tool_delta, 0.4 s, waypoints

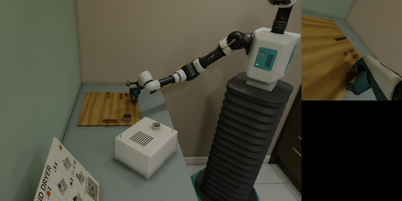R -54 736 1335, 0 100 0, -51 0 86, 21, tips 15 21 124, 15 72 125, 6 43 75, -10 40 66, -21 39 60. Base. Camera 761, 4 48 88, 100 -8 0

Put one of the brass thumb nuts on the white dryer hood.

R500500500500500500490t500507500i500491500m500500500r500500500l500500500
